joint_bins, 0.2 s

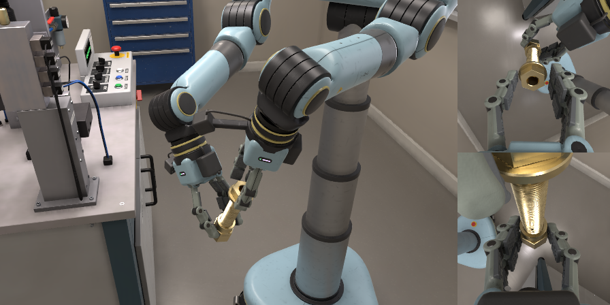R joints 36 -10 45 23 -73 -79, 570 -19 965, 9 52 -85, 98 -19 -1, 36. L joints 48 -13 45 14 -97 131, 579 27 1074, -11 -37 -92, -85 -45 28, 45. Torso joints 692. Camera 1023 301 1471, -70 -48 -53, -56 83 0

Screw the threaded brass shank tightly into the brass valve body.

128 128 129 128 128 128 0 127 128 130 128 128 136 111 128
